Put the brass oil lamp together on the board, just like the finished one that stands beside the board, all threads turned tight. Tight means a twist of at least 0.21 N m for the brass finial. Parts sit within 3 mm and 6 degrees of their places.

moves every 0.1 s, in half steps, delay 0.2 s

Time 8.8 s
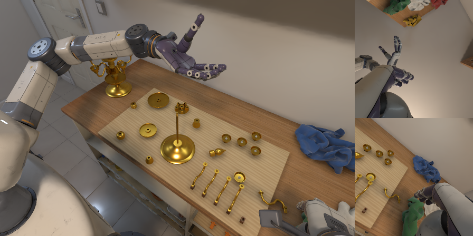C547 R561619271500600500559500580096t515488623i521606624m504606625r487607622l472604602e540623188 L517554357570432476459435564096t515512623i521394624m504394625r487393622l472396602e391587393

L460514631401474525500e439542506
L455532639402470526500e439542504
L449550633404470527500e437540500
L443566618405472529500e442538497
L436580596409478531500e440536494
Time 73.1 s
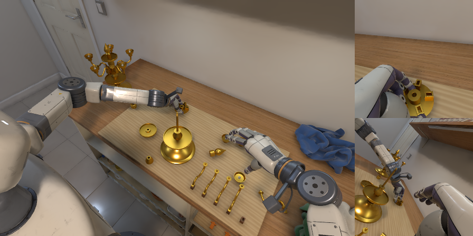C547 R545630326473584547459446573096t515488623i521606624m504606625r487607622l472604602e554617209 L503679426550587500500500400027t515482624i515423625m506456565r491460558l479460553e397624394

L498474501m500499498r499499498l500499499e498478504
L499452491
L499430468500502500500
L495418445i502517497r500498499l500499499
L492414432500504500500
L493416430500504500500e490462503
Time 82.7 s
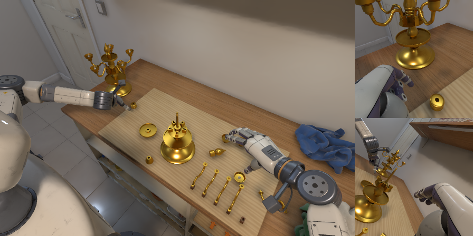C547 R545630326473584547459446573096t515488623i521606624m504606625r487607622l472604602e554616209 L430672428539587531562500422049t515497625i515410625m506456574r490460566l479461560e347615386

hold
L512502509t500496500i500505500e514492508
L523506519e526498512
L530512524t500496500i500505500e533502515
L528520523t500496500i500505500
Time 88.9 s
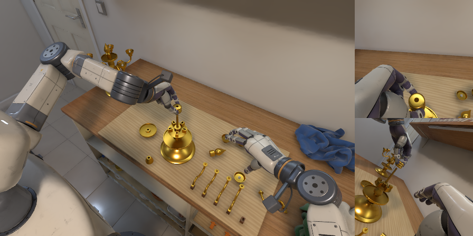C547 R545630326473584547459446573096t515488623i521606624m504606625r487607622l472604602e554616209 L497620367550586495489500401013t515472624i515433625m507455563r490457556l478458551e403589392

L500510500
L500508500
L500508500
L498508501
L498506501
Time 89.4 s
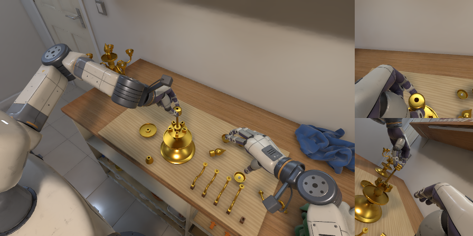C547 R545630326473584547459446574096t515488623i521606624m504606625r487607622l472604602e554616209 L497623367550586495489501401013t515472624i515433625m507455563r490457556l478458551e403590392

hold
hold
L500516500
L500534500t502484496r500499500
L500554500
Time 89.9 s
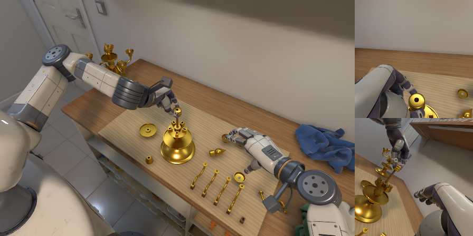C547 R545630326473584547459446573096t515488623i521606624m504606625r487607622l472604602e554616209 L497625367550586495489501401013t515472624i515433625m507455563r490457556l478458551e403592392

L500562500
L500560500e502526503
L500548500
L500532500
L500520500
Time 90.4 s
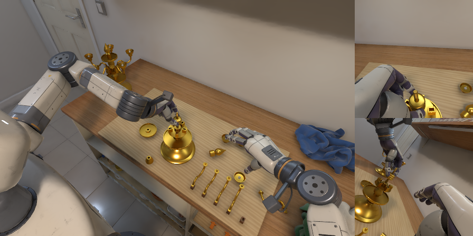C547 R545630327473584547459446574096t515488623i521606624m504606625r487607622l472604602e554616209 L497638367550586495489501401013t515473624i515434625m507455563r490457556l478458551e403599393

L500508500
hold
hold
Lt501491498i501508498
Lt499500500i500501500
Lt500502500i500498500
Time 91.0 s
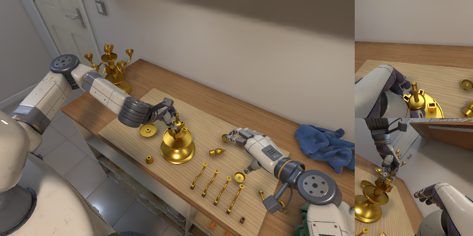C547 R545630326473584547459446573096t515488623i521606624m504606625r487607622l472604602e554616209 L497642367550586495489501401014t515474625i515433625m507455563r490457556l478458551e403600394

Lt500504500i500496500
Lt500507500i500493500m500501503r500501502l500501501
Lm500501506r500502505l501502505
Lt500503500i500498500m499500507r500501504l500501503
Lm499500506r500503504l501502503
Lm500500505r500502504l501502503
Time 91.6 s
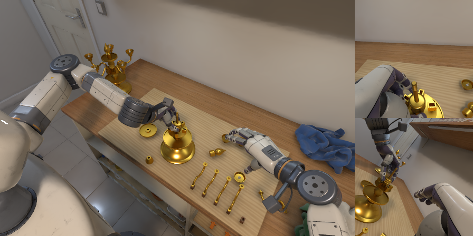C547 R545630326473584547459446573096t515488623i521606624m504606625r487607622l472604602e554616209 L497642367550586495489501401025t515481625i515426625m507456568r490458560l478460555e403600393

Lm500500502
Lm500500502r500500502
Lr500500502l500500501
hold
L498498501m500500501r500499501l500499501
L491490501
L482478501l500499501
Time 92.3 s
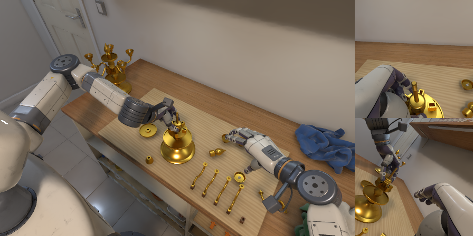C547 R545630326473584547459446573096t515488623i521606624m504606625r487607622l472604602e554616209 L497642367550586495489501401024t515481625i515426625m506457574r490460566l479461559e403600394

L475468501l500500501
L472464503
L476468503
L482478501
L491488501
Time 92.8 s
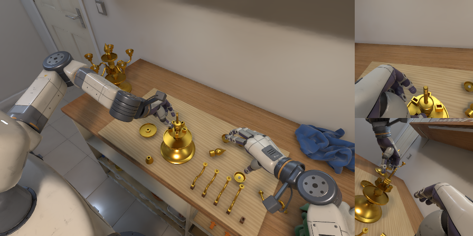C547 R544630326473584547459446573096t515488623i521606624m504606625r487607622l472604602e554616209 L491634368550586495489501401024t515481625i515426625m506457574r490460566l479461560e398597394

hold
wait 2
Li500498500
Lt499507501i499491501
Lt499518501i499480501
Lt500526499i500475499
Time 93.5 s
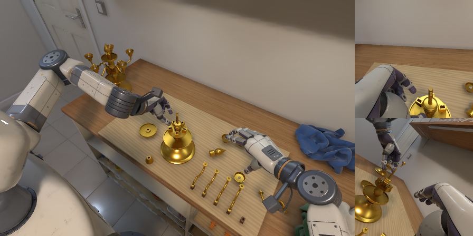C547 R545630326473584547459446573096t515488623i521606624m504606625r487607622l472604602e554616209 L490633368550586495489501401025t515481625i515425626m506457574r490460566l479461560e397596394

Lt501523497i501480497
Li501489497
hold
hold
Lt500501500
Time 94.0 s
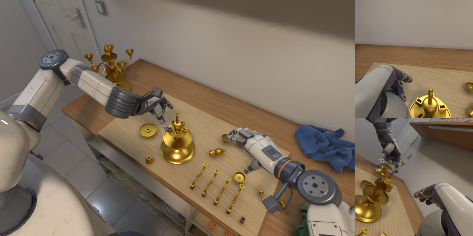C547 R545630326473584547459446573096t515488623i521606624m504606625r487607622l472604602e554616209 L490633368550586495489501401069t515511623i515397625m506457574r490460566l479461560e397596394

L495502499500502500500t500486502i500508501
L484512496500510500500t500483499i500512501
R498500501499500498500 L465526493500518500500t500485497i500510500e449512505
R498500501 L447540490501526502500t500490491i500505498
L437548489501534502500t501489484i500507488
L436560487500538504500t500495491i501511482
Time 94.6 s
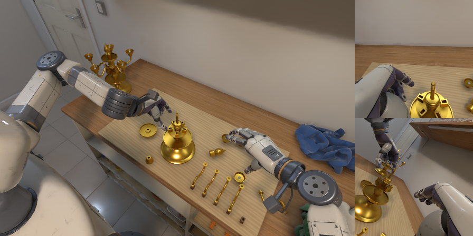C547 R545630326474585546458447574096t515488623i521606624m504606625r487607622l472604602e554616209 L486637367549586491480501402045t516494621i515410626m506457574r490460566l479461560e387599395

L442564486499538503500t500496492
L452572487501538502500t499496497i499499503
L459576490501538502500t500499498i499496504e416536480
L464582491502538503500t499500501i500502497e432528480
L468582493502538503500t500496501i501509493m500500498r500500498l500500498
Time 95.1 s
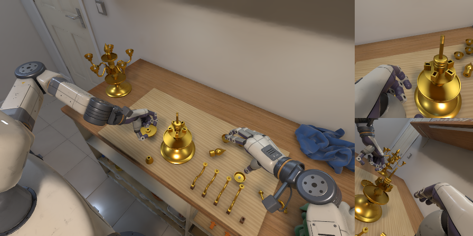C547 R544630326474585546458447574096t515488623i521606624m504606625r487607622l472604602e554616209 L471653363542588477450501414031t516484607i515419614m506457574r490460566l479461560e363610393

L471580494501536502500t500492499i501511494m500500497r500500497l501500497
L475572497501532502500t500491498i501508497m500500497r500500497
L479556496501524502500t500504499i499495500m500500502r500500502l500500502
L487536498501516502500i499492501r500500502l500500502
L495516499500508500500r500500502
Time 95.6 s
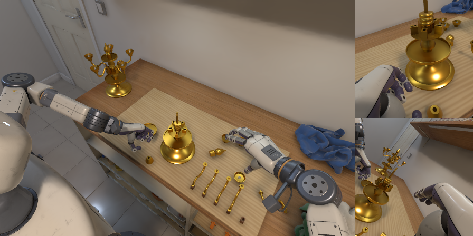C547 R544630327474585546458447574096t515488623i521606624m504606625r487607622l472604602e554617209 L463673361531589466425501434018t516476607i517430607m506457571r490460563l479461557e352616388

Lr500500501l500500501
L500500500
hold
Lt500499500i500502500
L507502491t500498500
L515506479498500501500t500499500
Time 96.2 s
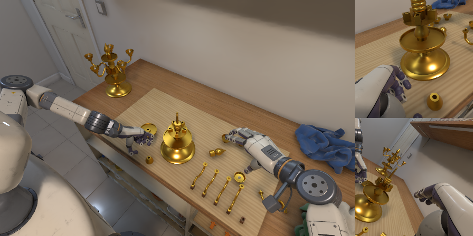C547 R544630326474585546458447574096t515488623i521606624m504606625r487607622l472604602e554617209 L462676360529589465422501438029t516484607i516423608m506457574r490460566l479461560e351616388

L522514471i500501500
L524518470t501499500
L520524474e537516511
L515528482e529518506
L509528488
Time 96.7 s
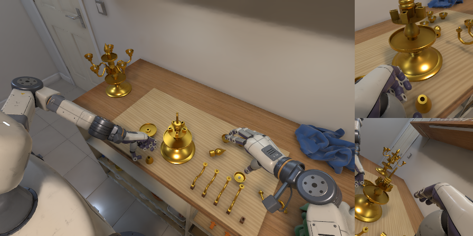C547 R545630327474585546458447574096t515488623i521606624m504606625r487607622l472604602e554617209 L467680354528589464422500438026t516482607i516424608m506457574r490460566l479461560e359620390

L507524491
L505514492
L502506496
hold
hold
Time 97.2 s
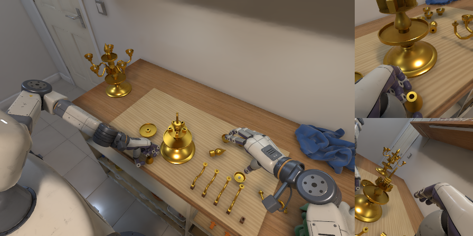C547 R544630327474585546458447574096t515488623i521606624m504606625r487607622l472604602e554616209 L468684352528589464422500438026t516482607i516425608m506457574r490460566l479461560e362624391

hold
Lt500498499i500502500
Lt500495499i500505500
Li501505500
Li501505500
Li500505500
Li500505500
Lt501497500i500500499
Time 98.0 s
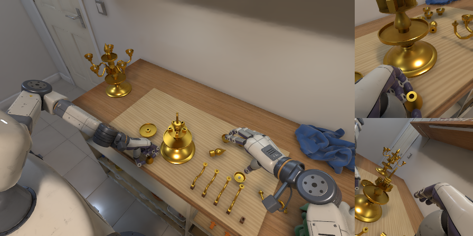C547 R544630327474585546458447574096t515488623i521606624m504606625r487607622l472604602e554616209 L468684352528589464422500438018t516477606i517431608m506456574r490460566l479461560e362624391

Lt501496501i500499500
Lt500499500i500502500
Lt500496498i501507498m500500498r500500498l500500498
Lt501492497i502511496m500500497r500500497l501500497
Lt500494498i501508497m500500497
